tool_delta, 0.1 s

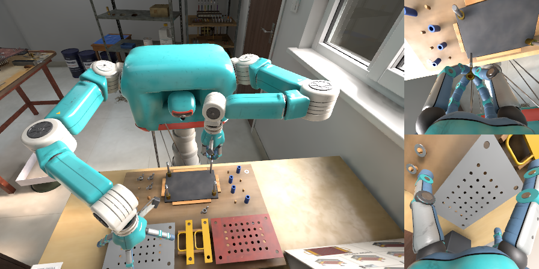R -179 590 190, 0 100 0, 9 0 -100, 126, tips 0 -82 118, 98 0 106, 0 81 119, -98 0 106. L 39 533 476, 0 100 0, -80 0 -60, 10, tips 0 10 123, 13 0 123, 0 -13 122, -11 0 123. Base. Camera 671, 0 67 74, 100 -1 0

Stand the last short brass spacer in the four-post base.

R500500500t500499500i500500500m500500500r500500500 L499499512500500500490t500490494i484499491m502514493r512499494 B500500500
